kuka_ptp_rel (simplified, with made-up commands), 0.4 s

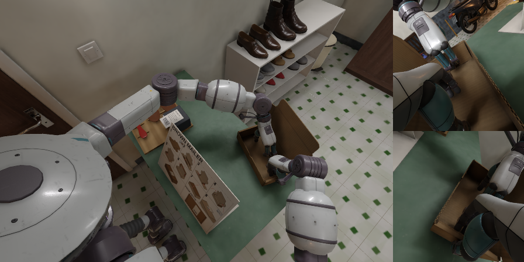R joints 78 43 -50 98 73 -84 -28, 708 -201 842, -10 -26 -96, 32 90 -28, 23, tips 21 37 153, 29 80 154, 6 83 154. L joints 105 23 -90 70 114 -62 -66, 787 -48 823, 1 -1 -100, 23 97 -1, 69, tips 22 -13 153, 30 -102 154, 6 -103 154. Torso joints 422. Base. Camera 308 -216 1735, 26 44 -86, 79 -61 -7

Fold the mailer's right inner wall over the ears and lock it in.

R: PTP_REL {A1 -7.48, A2 3.84, A3 7.46, A4 1.25, A5 8.89, A6 11.20, A7 -8.09}
R: GRIP(2.0)
R: SET_thumb({thumb_x 0.1, thumb_y 4.1, thumb_z -1.7})
R: SET_index({index_x 0.2, index_y -3.0, index_z -1.2})
R: SET_middle({middle_x 0.0, middle_y -2.0, middle_z -1.1})
L: PTP_REL {A1 -0.06, A2 0.01, A3 0.05, A4 -0.14, A5 0.08, A6 -0.06, A7 -0.17}
L: GRIP(54.0)
L: SET_thumb({thumb_x 0.0, thumb_y -0.6, thumb_z 1.0})
L: SET_index({index_x -1.0, index_y 0.8, index_z -0.4})
L: SET_middle({middle_x -0.9, middle_y -0.3, middle_z 0.2})
